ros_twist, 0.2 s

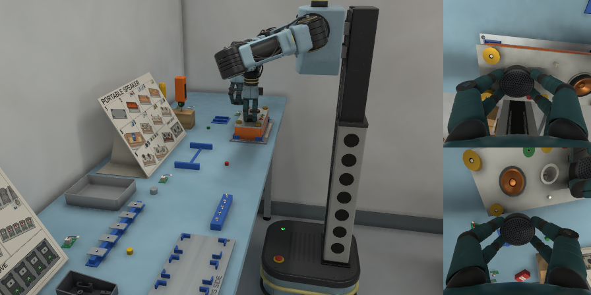R 368 -95 117, 0 0 -100, 18 98 0, 39, tips 19 -27 130, 19 28 131, -19 29 131, -19 -27 131. L 295 35 87, 0 0 -100, 9 -100 0, 39, tips 19 27 131, 19 -28 131, -19 -28 131, -19 27 131. Base. Camera 64 1582 597, 21 -90 -39, -98 -22 -1

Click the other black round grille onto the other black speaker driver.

right_twist: {linear: {x: 0.000, y: 0.000, z: 0.000}, angular: {x: 0.00, y: 0.00, z: 0.00}}
right_gripper: {position: 0.024}
right_thumb: {thumb_x: 0.000, thumb_y: 0.000, thumb_z: 0.000}
right_index: {index_x: 0.000, index_y: 0.000, index_z: 0.000}
right_middle: {middle_x: 0.000, middle_y: 0.000, middle_z: 0.000}
right_ring: {ring_x: 0.000, ring_y: 0.000, ring_z: 0.000}
left_twist: {linear: {x: -0.001, y: 0.000, z: -0.006}, angular: {x: 0.00, y: 0.00, z: 0.00}}
left_gripper: {position: 0.023}
left_thumb: {thumb_x: 0.000, thumb_y: 0.000, thumb_z: 0.000}
left_index: {index_x: 0.000, index_y: 0.000, index_z: 0.000}
left_middle: {middle_x: 0.000, middle_y: 0.000, middle_z: 0.000}
left_ring: {ring_x: 0.000, ring_y: 0.000, ring_z: 0.000}
cmd_vel: {linear: {x: 0.000, y: 0.000}, angular: {z: 0.00}}
